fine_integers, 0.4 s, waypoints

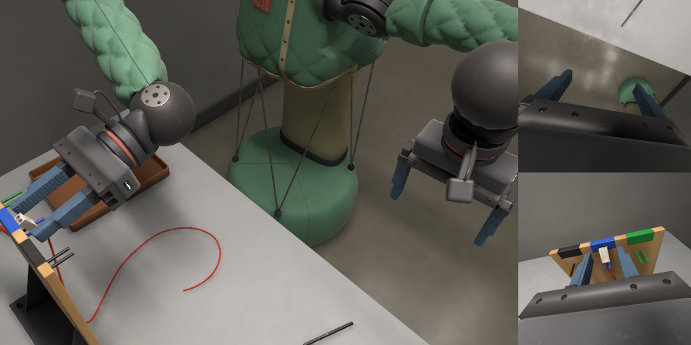R 974 263 257, 97 -10 -21, -11 -99 0, 44. L 618 637 221, 0 0 -100, 0 -100 0, 110. Camera 1063 689 715, -52 -42 -74, -63 77 0
97353,26267,25710,23859,-1243,19317,4402,61800,63733,22101,31410,21,-24,11000

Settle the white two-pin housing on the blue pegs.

93369,26704,27470,23846,-1252,19346,4402,61796,63722,22111,31418,21,-10,11000
